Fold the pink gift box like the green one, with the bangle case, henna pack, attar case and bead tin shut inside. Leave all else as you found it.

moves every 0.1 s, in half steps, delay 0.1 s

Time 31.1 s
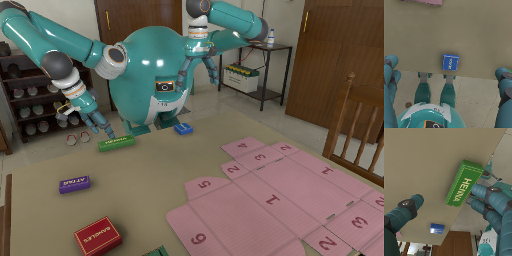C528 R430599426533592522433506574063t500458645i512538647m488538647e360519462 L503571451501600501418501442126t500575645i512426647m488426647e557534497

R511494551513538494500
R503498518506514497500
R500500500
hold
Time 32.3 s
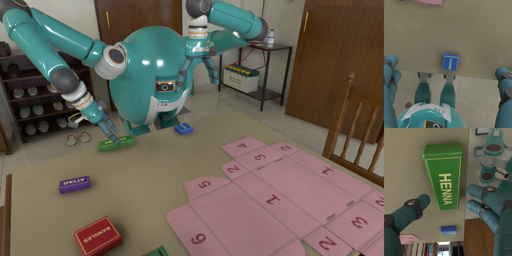C528 R432612436542588521456500590049t500467645i512533646m488533646e361517463 L503571451501600501418501442126t500575645i512426647m488426647e557534497

R500510500i500502500
Rm500501500
hold
Rt500504500i500496500m500496500
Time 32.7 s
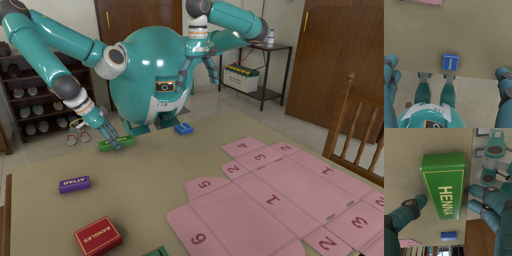C528 R432616436542588521456500590056t500463645i512536646m488535647e361519461 L503571451501600501418501442126t500575645i512426647m488426647e557534497

Rt500505500i500495500m500495500
Ri500495500m500495500
Rt500505500i500495500m500495500
Rt500505500i500495500m500495500
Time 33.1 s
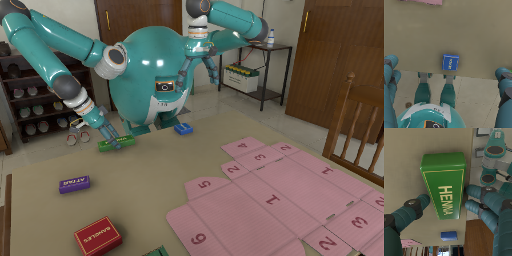C528 R432616436542588521456500590047t500467645i512531647m488531647e361519461 L503571451501600501418501442126t500575645i512426647m488426647e557534497

Ri500499500m500495500
Rt500504500i500501500m500495500
Rt500504500i500501500m500495500
Rt500502500i500498500m500498500
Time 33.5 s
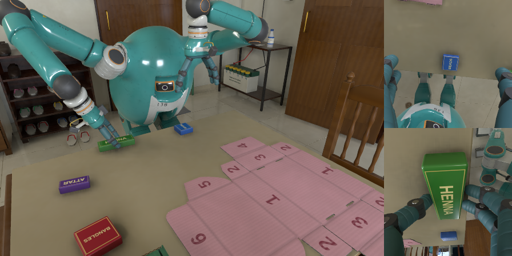C528 R432616436542588521456500590040t500472645i512531647m488526647e361518461 L503571451501600501418501442126t500575645i512426647m488426647e557534497

Rt500506499i500493499m500495499
Rt500511497i500489498m500491497
Rt500512496i500489497m500489496
Rt500512496i500488497m500487496
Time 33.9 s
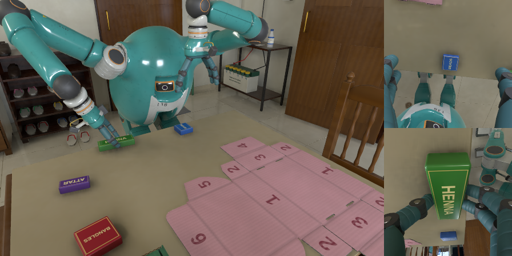C528 R432616437542588521456499590036t500475645i512530647m488527647e361518461 L503571451501600501418501442126t500575645i512426647m488426647e557534497

Rt500511497m500486496
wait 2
Rt500510497
R501498496
R501496496
R501486496
R499472496
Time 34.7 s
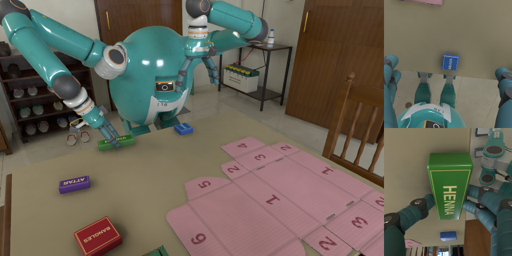C528 R432616437542588521456499590035t500476645i512529647m488527647e361518461 L503571451501600501418501442126t500575645i512426647m488426647e557534497

R495460495
R488454488
R466464472i500492499
R445480453500502500500
